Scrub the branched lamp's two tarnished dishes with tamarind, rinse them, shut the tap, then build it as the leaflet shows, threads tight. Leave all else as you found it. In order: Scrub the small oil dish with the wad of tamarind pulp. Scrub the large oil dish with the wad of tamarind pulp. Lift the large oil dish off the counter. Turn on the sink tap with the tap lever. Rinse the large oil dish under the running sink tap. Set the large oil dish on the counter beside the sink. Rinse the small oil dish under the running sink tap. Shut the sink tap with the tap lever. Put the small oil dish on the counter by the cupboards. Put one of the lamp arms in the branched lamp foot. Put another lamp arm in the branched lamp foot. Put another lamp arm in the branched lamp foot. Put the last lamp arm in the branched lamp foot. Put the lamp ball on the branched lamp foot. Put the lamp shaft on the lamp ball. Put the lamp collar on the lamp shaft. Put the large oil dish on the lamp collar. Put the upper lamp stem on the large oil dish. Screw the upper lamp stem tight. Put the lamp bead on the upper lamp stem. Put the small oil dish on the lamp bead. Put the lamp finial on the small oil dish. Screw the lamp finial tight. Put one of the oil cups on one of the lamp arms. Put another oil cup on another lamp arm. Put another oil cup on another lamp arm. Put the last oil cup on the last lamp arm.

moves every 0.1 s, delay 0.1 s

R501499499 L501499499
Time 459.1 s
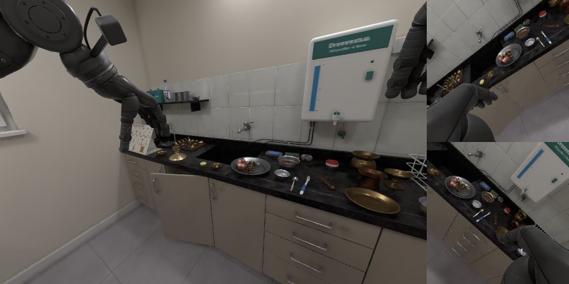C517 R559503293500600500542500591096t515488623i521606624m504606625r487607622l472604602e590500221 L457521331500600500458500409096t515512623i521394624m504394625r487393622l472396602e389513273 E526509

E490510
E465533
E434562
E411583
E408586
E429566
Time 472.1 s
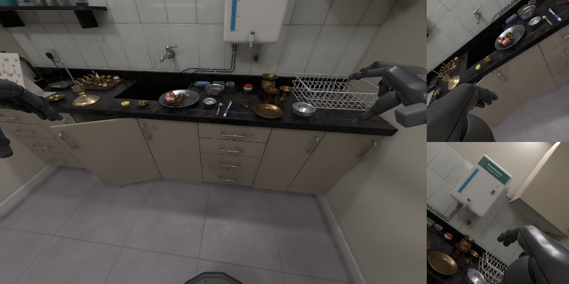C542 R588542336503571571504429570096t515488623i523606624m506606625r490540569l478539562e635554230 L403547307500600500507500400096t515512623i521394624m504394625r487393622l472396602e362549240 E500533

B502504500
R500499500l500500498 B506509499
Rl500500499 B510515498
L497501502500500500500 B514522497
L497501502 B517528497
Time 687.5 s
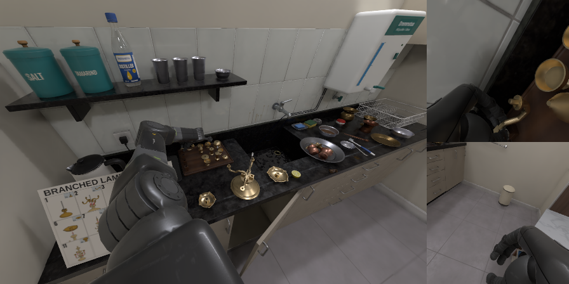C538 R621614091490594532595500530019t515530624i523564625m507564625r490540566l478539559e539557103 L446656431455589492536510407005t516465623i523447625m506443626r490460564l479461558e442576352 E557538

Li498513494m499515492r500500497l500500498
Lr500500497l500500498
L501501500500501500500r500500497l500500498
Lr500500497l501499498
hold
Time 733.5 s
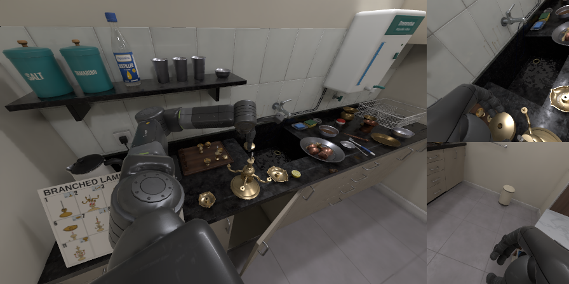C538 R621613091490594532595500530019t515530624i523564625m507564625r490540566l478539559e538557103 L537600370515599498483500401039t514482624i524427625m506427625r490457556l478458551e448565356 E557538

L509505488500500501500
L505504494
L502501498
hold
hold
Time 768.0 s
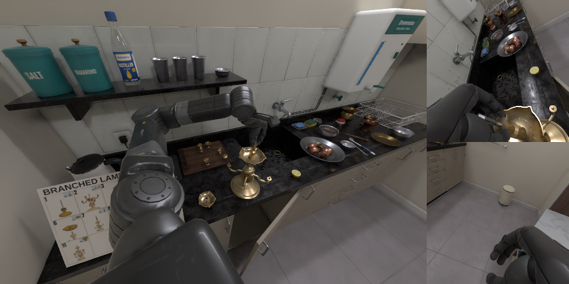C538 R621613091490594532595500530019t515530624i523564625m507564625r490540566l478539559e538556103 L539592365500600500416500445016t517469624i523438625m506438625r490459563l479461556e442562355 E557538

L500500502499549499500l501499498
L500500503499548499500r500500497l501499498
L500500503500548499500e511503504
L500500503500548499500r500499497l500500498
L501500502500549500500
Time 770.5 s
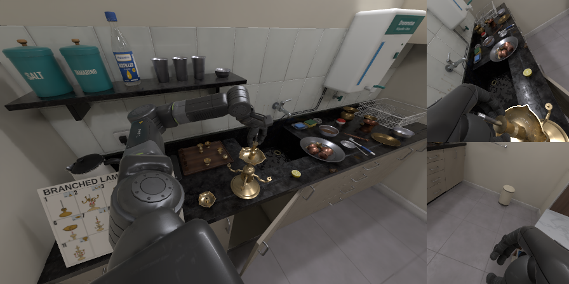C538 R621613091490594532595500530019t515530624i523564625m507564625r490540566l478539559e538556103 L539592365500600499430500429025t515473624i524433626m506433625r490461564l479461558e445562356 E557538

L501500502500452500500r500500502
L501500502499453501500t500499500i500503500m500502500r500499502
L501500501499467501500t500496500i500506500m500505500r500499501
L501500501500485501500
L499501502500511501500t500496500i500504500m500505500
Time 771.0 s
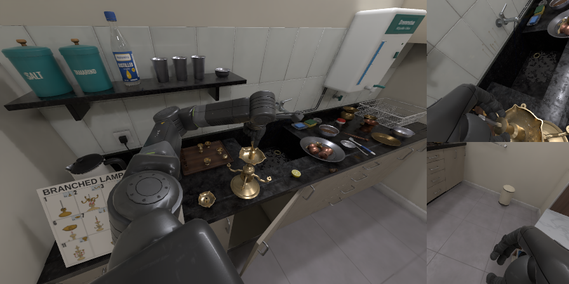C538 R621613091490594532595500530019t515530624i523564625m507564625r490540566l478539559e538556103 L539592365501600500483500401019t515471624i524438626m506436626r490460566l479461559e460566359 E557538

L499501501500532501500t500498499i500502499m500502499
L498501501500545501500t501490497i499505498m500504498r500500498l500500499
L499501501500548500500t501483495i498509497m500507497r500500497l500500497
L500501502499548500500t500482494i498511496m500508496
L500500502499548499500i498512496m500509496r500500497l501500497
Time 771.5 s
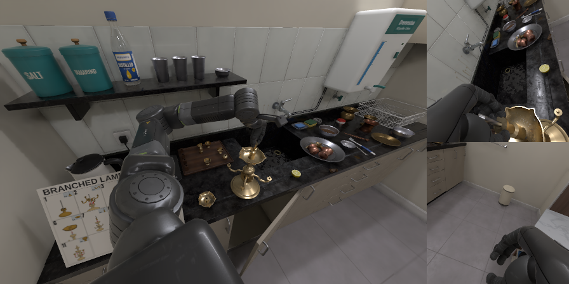C538 R621613091490594532595500530019t515530624i523564625m507564625r490540566l478539559e538556103 L539592365500600500427500432016t517469624i524438625m506438625r490460564l479461557e445563356 E557538

L500500502500549499500r500500497l501499498
L500500502500549499500l501499498
L500500502500549499500r500500497l500500498
L500500502499548499500
L500500502499548499500r500499497l500500498e520506507
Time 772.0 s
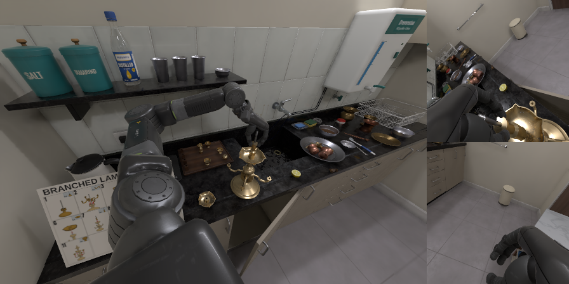C538 R621613091490594532595500530019t515530624i523564625m507564625r490540566l478539559e538556103 L539592365500600500400500506016t516469624i524438625m507438625r490460560l479460554e442562355 E557538

L500500502500548500500
L501500502500549500500
L501500502500549500500t499483495r499499498l500499499
L501500502500548500500
L501500502500546500500
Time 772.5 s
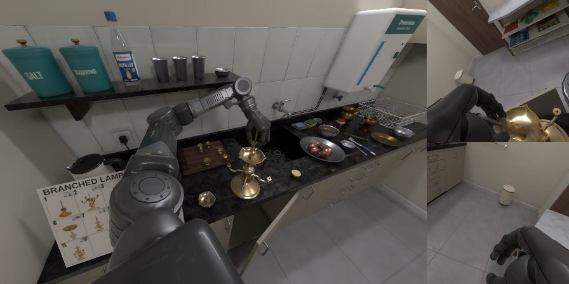C538 R621613091490594532595500530019t515530624i523564625m507564625r490540566l478539559e538556103 L539592366501600500436501577016t516469624i524439625m507438625r490459557l479459552e459567359 E557538

L501500502500531500500r500498499l500499499
L501500502500515500500
hold
hold
hold
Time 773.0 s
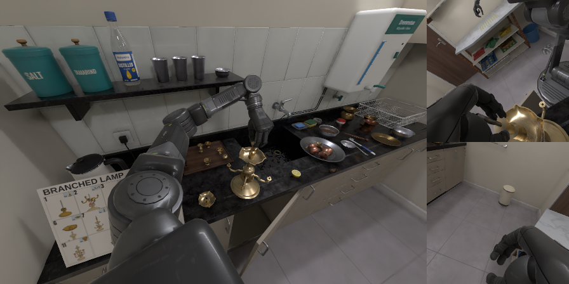C538 R621613091490594532595500530019t515530624i523564625m507564625r490540566l478539559e538556103 L539592366501600500460500592016t516469624i524439625m507438625r490457556l478458551e467568360 E557538

Lt500490497i499506498m500505498
L501500502499501500500t500499500i500501500m500501500
L501500502499494500500t500501500i500499500m500499500
L500500502500477500500t500502500i500499500m500499500e476495499
L500501502500461500500t500502500i500498500m500498500
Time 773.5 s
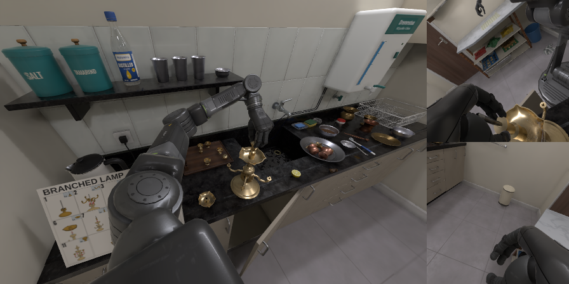C538 R621613091490594532595500530019t515530624i523564625m507564625r490540566l478539559e538556103 L539592366501600500450501586020t516471624i524437626m507436625r490457556l478458551e464568359 E557538

L499501501500453500500t500502500i500498500m500497500
L499501501499452500500
L500500501499451500500
L501500501499451500500i499498500r500502502l500501502
L501500501500452500500
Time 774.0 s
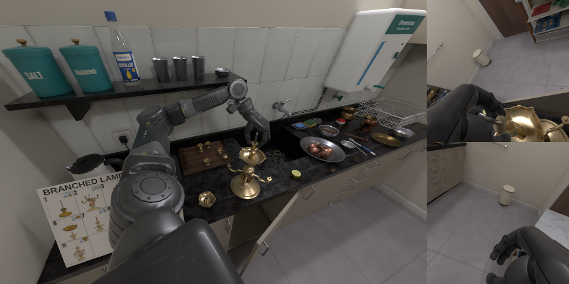C538 R621613091490594532595500530019t515530624i523564625m507564625r490540566l478539559e538556103 L539593366500600499403500524024t516473624i524434626m507433625r490457556l478459551e445563355 E557538

L501500500500453500500t499500500r500501504l500501504
L501500500500452500500r500501503l501501504
L501500500500452500500
L501500501500452500500t500501500m500499500r500500502l500500503
L501500502500452500500r500500502l500500502
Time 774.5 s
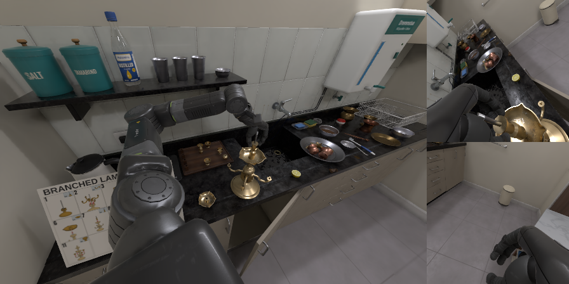C538 R621613091490594532595500530019t515530624i523564625m507564625r490540566l478539559e538556103 L539593365500600500415500447025t515473624i523433626m507433625r490459561l478460556e441562354 E557538

L501500502500452500500e530506509
L501500501500451500500r500500502l501500501
L502500501500452500500r500500502l501500501
L501501501499459501500t500495500i500506500m500505500r500500504l501501502
L501500501499475501500
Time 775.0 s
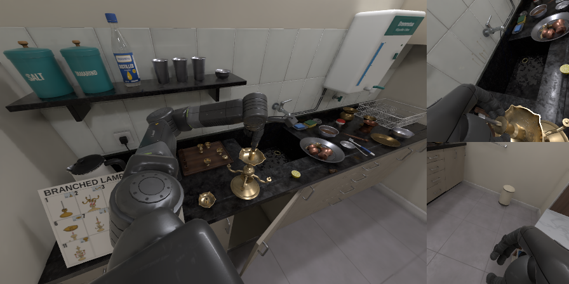C538 R621614091490594532595500530019t515530624i523564625m507564625r490540566l478539559e538557103 L539593365502600500476500403024t515473624i523434626m507433625r490459564l479460559e458567359 E557538

L500500501500498501500i500506500m500505500
L499501502500523501500t500499499i500502499m499501499
L498501502500540501500t501491498i499505498m499504498r500500498l500500498
L499500501500547500500t501484495i499508497m499507497r500500497l500500497
L500500501500548500500t501481494i499510497m500508497l501500497
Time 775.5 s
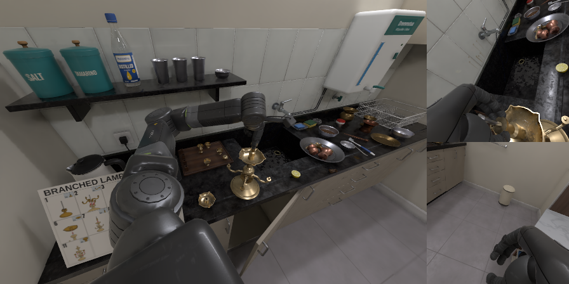C538 R621614091490594532595500530019t515530624i523564625m507564625r490540566l478539559e538557103 L539594365500600500445500416017t516469624i524438625m506437625r490460565l479461558e449565357 E557538

L500500502499549500500t500482494i498512496m500508497r500500497l501499497
L500500502499549499500r500500497
L500500502500548499500l500500498
L500500502500548499500m500508497r500500497l500500498
L500500503500548499500
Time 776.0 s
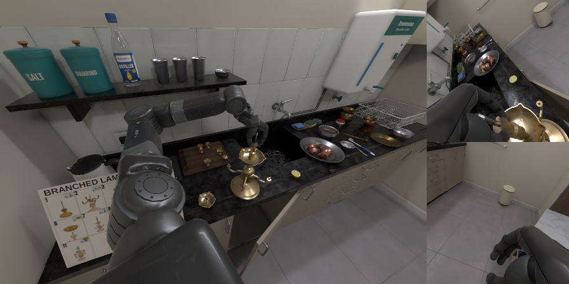C538 R621614091490594532595500530019t515530624i523564625m507564625r490540566l478539559e538557103 L539594365500600500402500481016t516468624i524438625m506437625r490460561l479461554e440562354 E557538

L501500503499549499500t500483494r500499497l500499498
L501500503499548499500e526508509
L501500502500548500500
L501500502500548500500r499499498l500499499
L501500502500549500500
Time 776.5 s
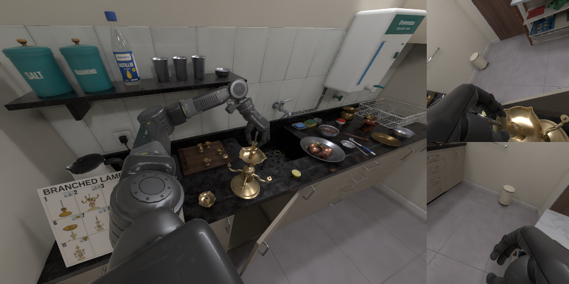C538 R621613091490594532595500530019t515530624i523564625m507564625r490540566l478539559e538556103 L539592366500600500419500558016t516469624i524438625m506438625r490459558l479459552e452565358 E557538

L501500502499548500500
L501500502500541500500t499490497i499506498m500504498
L501499502500525500500t500499500i500501500m500501500r500500501
L501499502500502500500t500501500i500499500m500499500
L500500502500477501500t500501500i500499500m500498500
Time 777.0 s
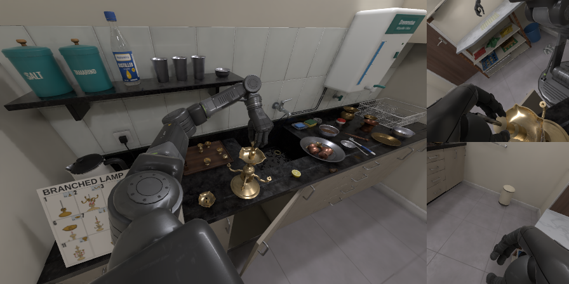C538 R621613091490594532595500530019t515530624i523564625m507564625r490540566l478539559e538556103 L539592366501600500458501591018t517470624i524437626m506437625r490458557l478459552e466568359 E557538

L500500501500460501500t499502500i500498500m500498500e460494496
L499500501500453500500m500498500
L499500501499452500500
L500500501499452500500
L501500501499452500500
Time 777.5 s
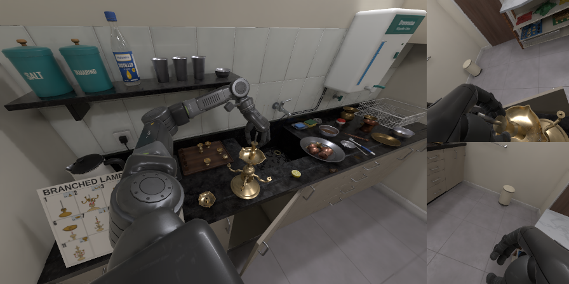C538 R621613091490594532595500530019t515530624i523564625m507564625r490540566l478539559e538556103 L539593366500600500408500539023t516472624i524435626m506434625r490458557l478459552e448564356 E557538

L501501501500453500500
L501501501500452500500
L501500500500452500500
L501499500500452499500
L501499501500452499500i499499500r500501501l500501501
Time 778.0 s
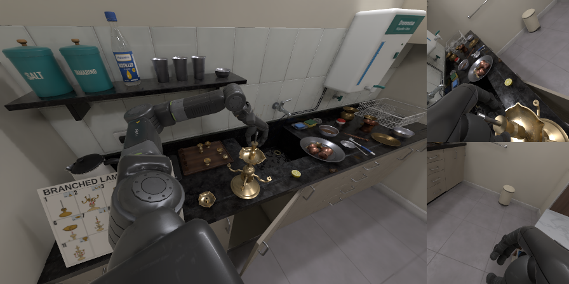C538 R621613091490594532595500530019t515530624i523564625m507564625r490540566l478539559e538556103 L539593365500600500408500461023t516472624i524435626m506434625r490458557l478459552e440561354 E557538

L502500502500452500500i500498500r500502503
L502500502500452500500l500501502e531507510
L502500501500452501500t499501500m500499500r500500504
L501500501499452501500r500499503l501501505
L501500501499459501500t499496500i500507499m500504500r500500505l501501506
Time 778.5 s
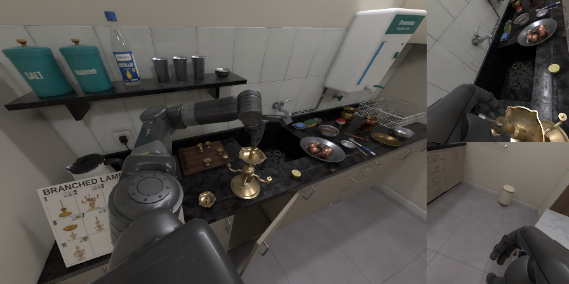C538 R621613091490594532595500530019t515530624i523564625m507564625r490540566l478539559e538556103 L539592365501600500463500407025t516473624i524433626m506433625r490460562l478460555e454565358 E557538

L500500501500475501500r500500504
L500501501500498501500
L499501502500523501500i499501500m500501500
L499501502499539501500t501491497i499504499m500504498r500500499l500500499
L499501501500547500500t502483495i499507498m500507497r500500497l501500497
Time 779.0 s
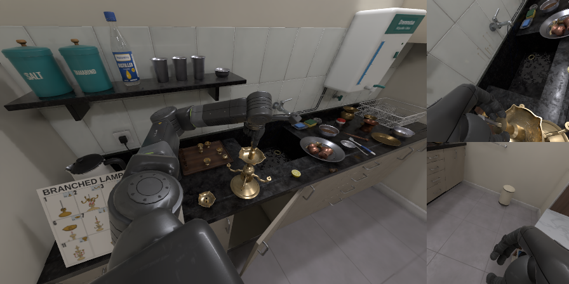C538 R621613091490594532595500530019t515530624i523564625m507564625r490540566l478539559e538556103 L539592365500600500459500409018t516470624i524438625m506437625r490460566l479461559e453565358 E557538

L499501502500548500500t501481494i499509497m500508497
L500500502500549499500t500481494i498510497m500509497r500500497l501499497
L500500502499549499500r500500497l501500497
L500500502499548499500
L500500503500548499500r500500497l500500498
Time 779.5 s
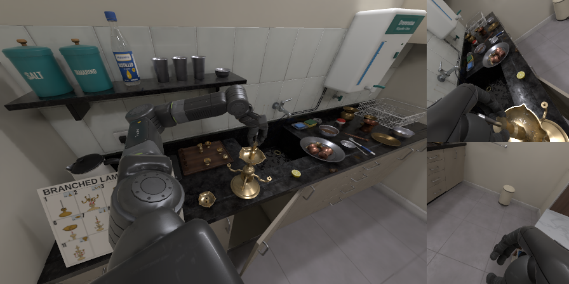C538 R621613091490594532595500530019t515530624i523564625m507564625r490540566l478539559e538556103 L539592365500600500406500466016t516468624i524438625m506437625r490460561l480461555e440561354 E557538

L501500503500548499500
L501501503500549499500t500482494r500499497l500500498e516504506
L501500503499548500500
L501500503499549500500t499483494r500499498l500499498
L501501502500549500500
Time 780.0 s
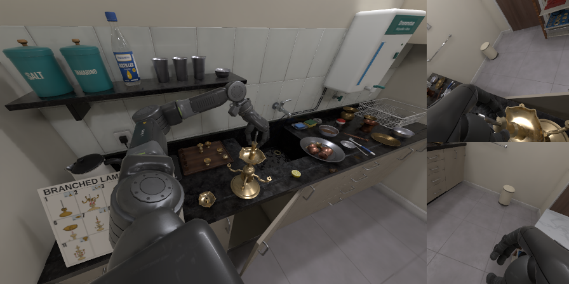C538 R621613091490594532595500530019t515530624i523564625m507564625r490540566l478539559e538556103 L539593366500600500410500544016t516468624i524438625m507437625r490459557l479460552e449564357 E557538

L501500502500548499500
L501500502500548500500r500499499l500499499
L501500502499541500500
L501500502499524500500
L501500502500509500500r499499499l500499500
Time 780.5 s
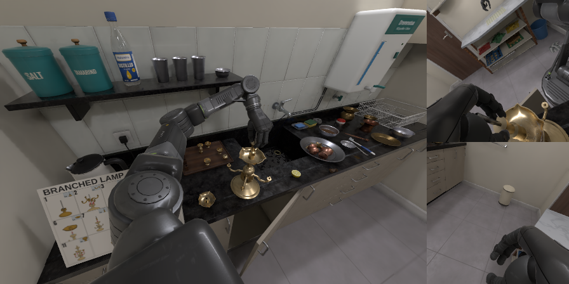C538 R621613091490594532595500530019t515530624i523564625m507564625r490540566l478539559e538556103 L539593366501600499458501591016t516468624i524438625m507437625r490458556l478459551e466568359 E557538

hold
hold
Lt499487496i499508498m499507497
Lt500495499i500503499m500503499
Lt500501500i500499500m500499500
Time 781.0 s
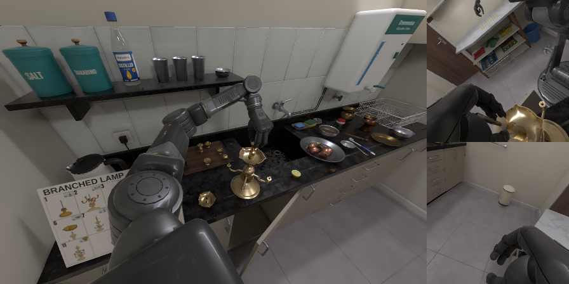C538 R621613091490594532595500530019t515530624i523564625m507564625r490540566l478539559e538556103 L539593366501600500459501591016t516469624i524438626m506437625r490457556l478458551e467568360 E557538

L501500502500486500500t500501500e484497499
L501501501500468500500t500502500i499498500m500498500
L499500501499455500500t499502500i499498500m500497500
L499500501499452500500t500502500i500498500m500497500
L499500501499452500500
